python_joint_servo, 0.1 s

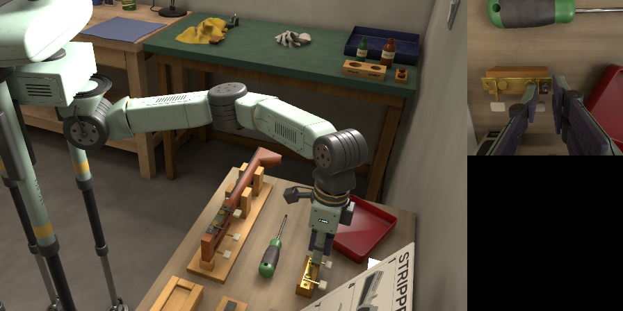R joints -4 101 83 63 83 101 138, 784 -301 58, 0 0 -100, 32 95 0, 18. Torso joints 618. Base. Camera 626 -892 689, -3 82 -57, 100 5 3
arm.servo_j([-0.065, 1.764, 1.448, 1.096, 1.452, 1.767, 2.409])
arm.gripper.move(0.018)
torso.move(0.618)
base.move(0.000, 0.000, 0.000)

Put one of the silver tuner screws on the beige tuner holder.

arm.servo_j([-0.064, 1.766, 1.447, 1.093, 1.451, 1.769, 2.410])
arm.gripper.move(0.020)
